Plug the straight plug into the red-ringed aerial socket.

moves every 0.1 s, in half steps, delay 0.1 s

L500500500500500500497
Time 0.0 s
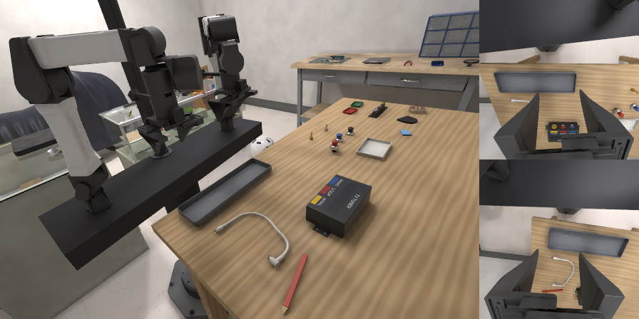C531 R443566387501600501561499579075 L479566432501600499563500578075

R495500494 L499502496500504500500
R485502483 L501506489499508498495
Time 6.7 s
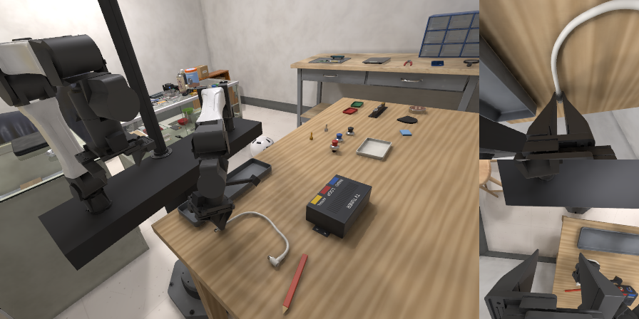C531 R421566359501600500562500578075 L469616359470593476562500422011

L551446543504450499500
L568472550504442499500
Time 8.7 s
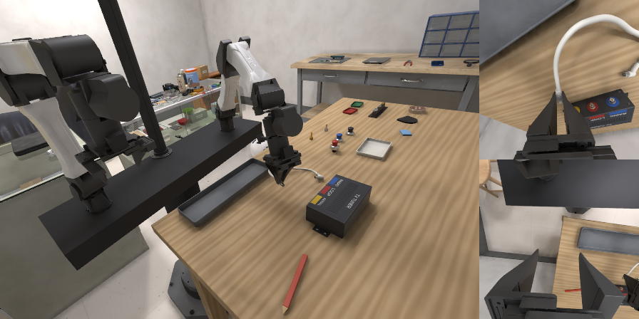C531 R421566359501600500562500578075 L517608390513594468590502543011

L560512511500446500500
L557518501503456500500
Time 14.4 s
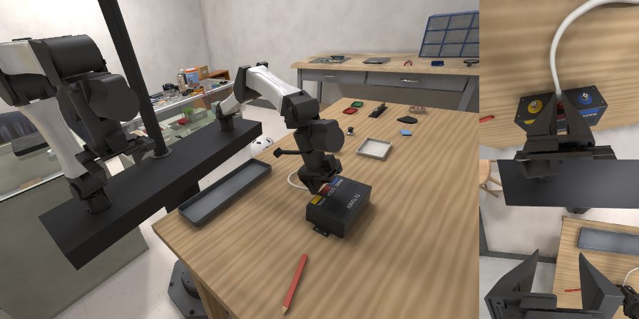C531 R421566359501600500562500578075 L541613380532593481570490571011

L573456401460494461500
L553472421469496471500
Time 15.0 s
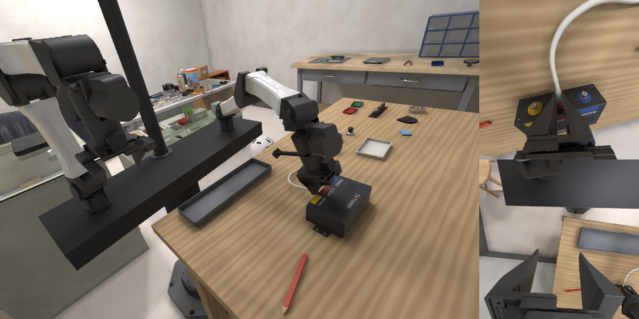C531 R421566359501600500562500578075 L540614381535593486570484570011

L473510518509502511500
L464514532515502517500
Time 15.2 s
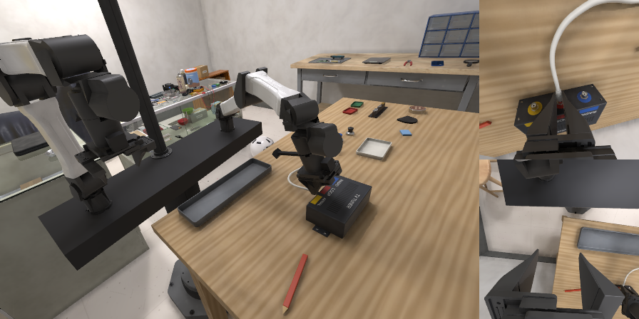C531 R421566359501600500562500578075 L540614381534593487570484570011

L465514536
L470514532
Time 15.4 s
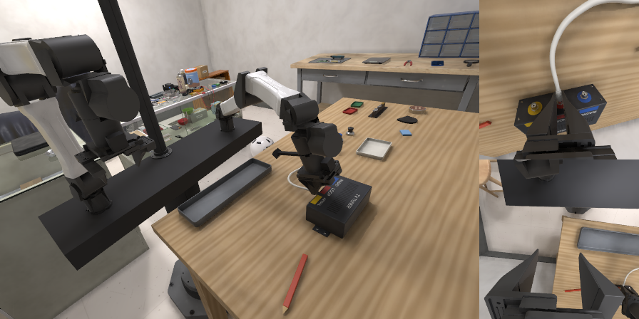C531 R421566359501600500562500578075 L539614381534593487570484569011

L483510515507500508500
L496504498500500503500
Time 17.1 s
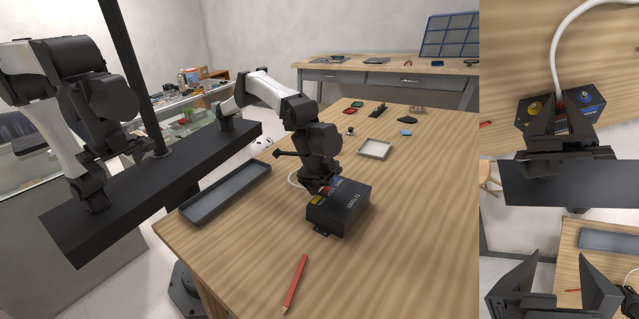C531 R421566359501600500562500578075 L540614381534593486570484569028

L498502501
L497500503
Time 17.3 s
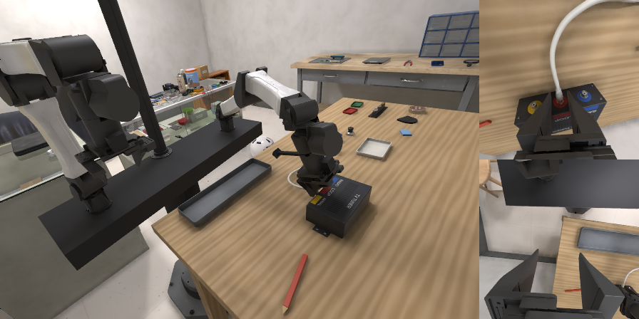C531 R421566359501600500562500578075 L540614381534593486570484570030

L491492502500500503500
L486480502498500504512
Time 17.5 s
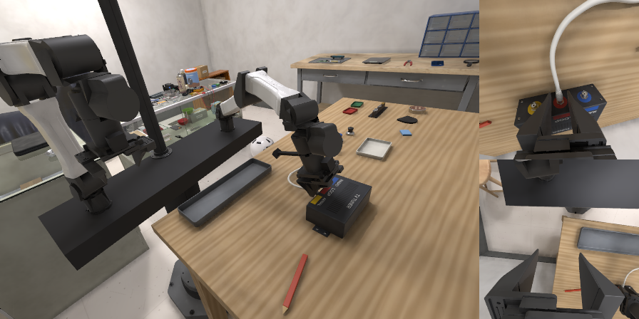C531 R421566359501600500562500578075 L540614381534593487570484569030

L480460502
L473442505498500504534
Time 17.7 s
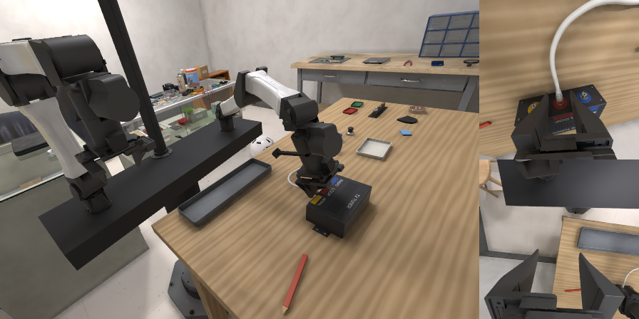C531 R421566359501600500562500578075 L539613381534593486570485569042

L468428512
L466418516500498503500
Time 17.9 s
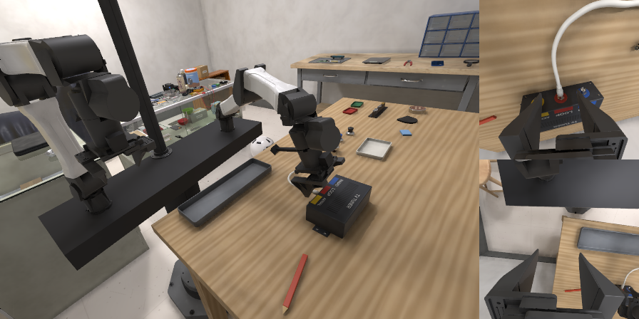C531 R421566359501600500562500578075 L538609381534593485571485569074

L468416521
L469424519
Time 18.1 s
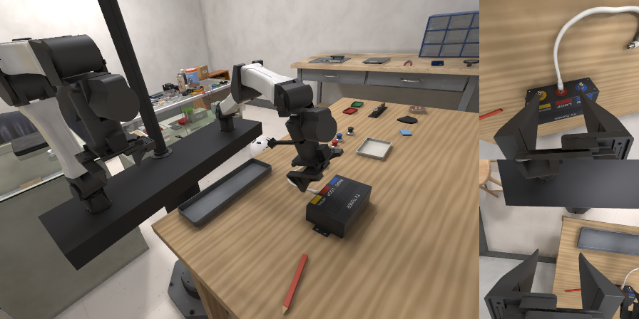C531 R421566359501600500562500578075 L536603381534593485571486569075

L473440518
L478458517
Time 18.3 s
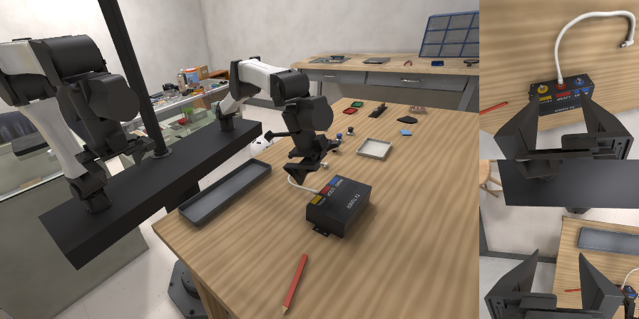C531 R421566359501600500562500578075 L534597382534593484571486569075

L485474516
hold
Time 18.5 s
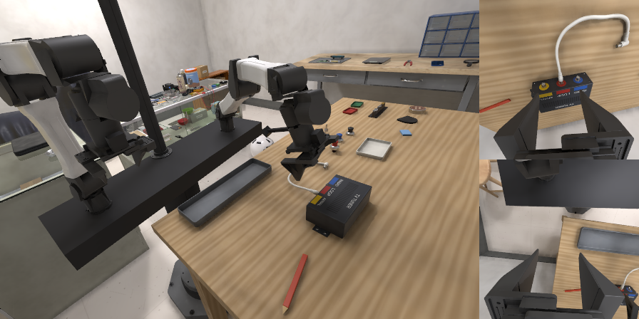C531 R421566359501600500562500578075 L533594382533593484571486569075

L494490508503498500500
hold
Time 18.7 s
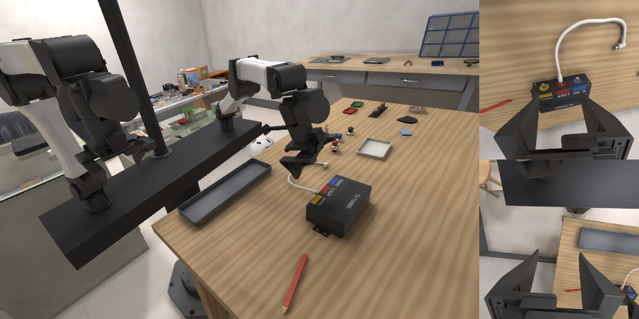C531 R421566359501600500562500578075 L532594383533593485571486569075

hold
L498494504
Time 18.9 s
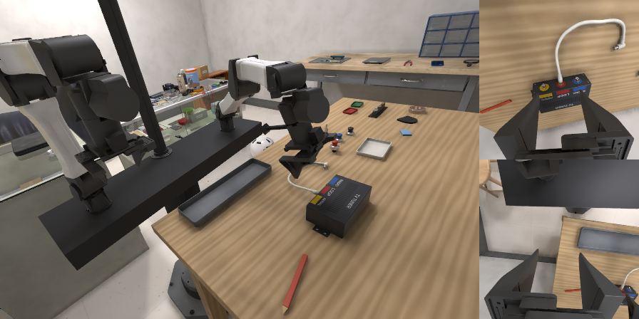C531 R421566359501600500562500578075 L532594383533593485571486569075

hold
hold
hold
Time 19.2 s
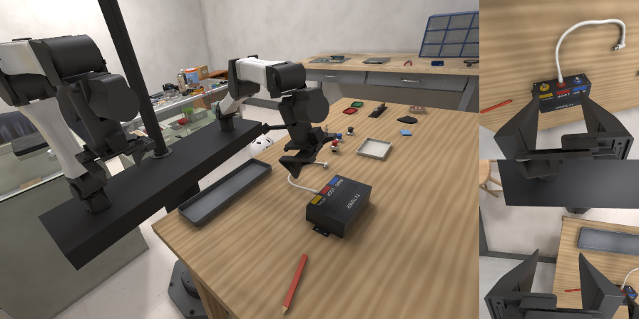C531 R421566359501600500562500578075 L532594384533593486571486569075

hold
hold
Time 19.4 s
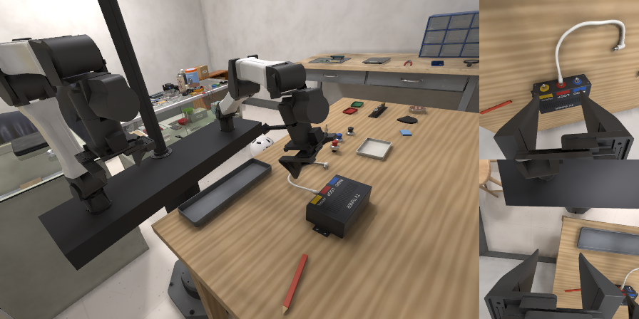C531 R421566359501600500562500578075 L532594384533593486571486569075

hold
hold
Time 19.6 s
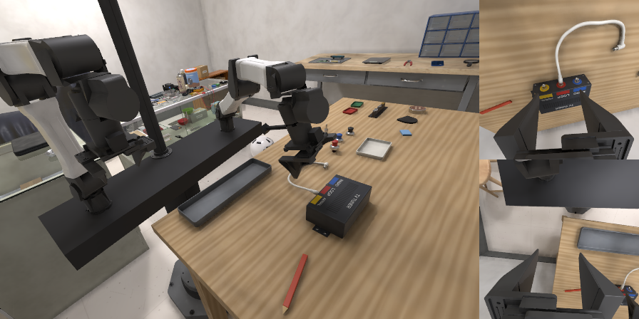C531 R421566359501600500562500578075 L532594384533593486571486569075

hold
hold
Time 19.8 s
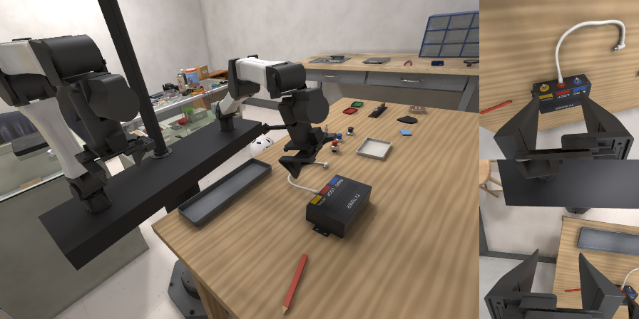C531 R421566359501600500562500578075 L532594384533593486571486569075

hold
hold
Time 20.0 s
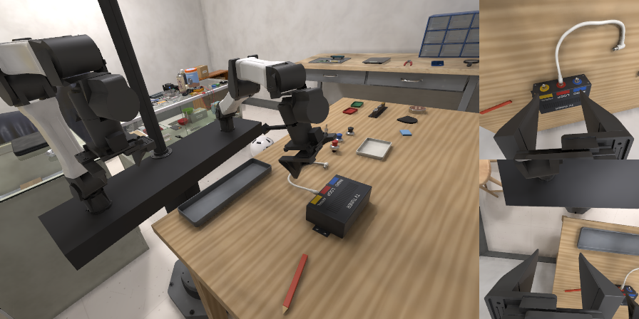C531 R421566359501600500562500578075 L532594384533593486571486569075

done
